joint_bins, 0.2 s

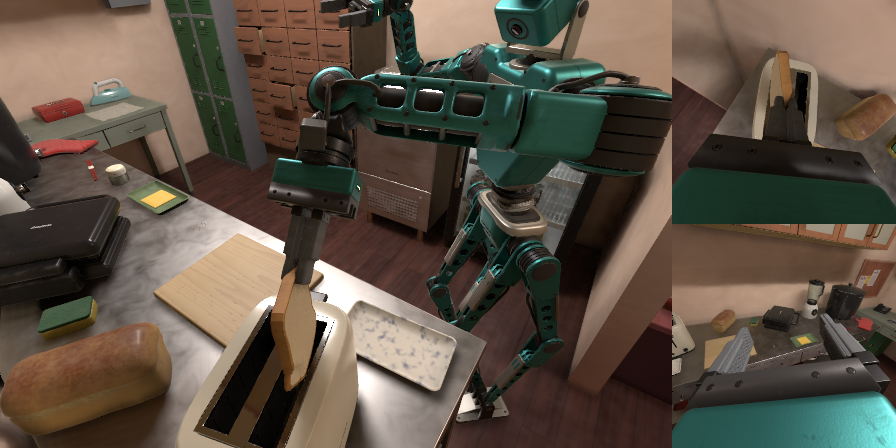R joints 43 63 10 128 -109 67 7, 448 -293 489, 93 36 -7, 37 -89 26, 94. L joints 119 52 -113 79 62 -91 -92, 573 483 314, 32 63 -70, 91 -42 4, 5. Torso joints 225. Camera 541 772 589, -4 -80 -59, -99 10 -6

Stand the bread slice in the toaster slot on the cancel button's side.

128 128 128 128 128 128 128 255 123 123 126 111 123 132 119 19 128
